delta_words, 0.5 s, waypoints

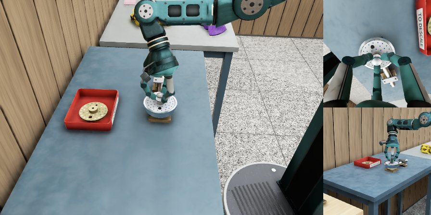R 7 521 667, 0 100 0, -55 0 83, 24, tips 0 -21 153, 17 10 153, -18 10 153. Base. Camera 606, 1 65 76, 100 -2 0

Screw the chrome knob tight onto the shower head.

R down 1 away 1 cw 25 close 17t500506497i492495495m509494495 B500500500
